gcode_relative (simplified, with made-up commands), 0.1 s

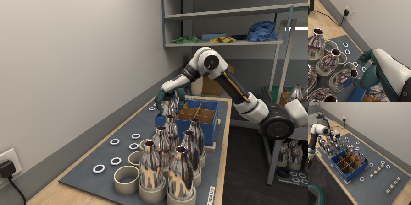R 623 -311 1132, 11 0 -99, 99 4 11, 45, tips 15 17 125, 24 77 125, 6 77 125, -10 41 65, -21 39 60. Base. Camera 608 330 1409, 11 -93 -36, -99 -9 -5

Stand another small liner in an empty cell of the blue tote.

G91 G1 X-0.8 Y0.0 Z-9.1 A0.0 B0.0 C0.0 S45.3
